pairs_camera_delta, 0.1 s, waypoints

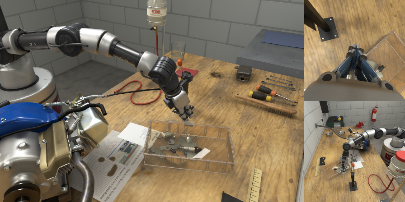R 141 60 925, 41 61 68, 48 49 -73, 0. Camera 637, -1 -83 -55

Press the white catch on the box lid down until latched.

position x=-6 y=-32 z=-12
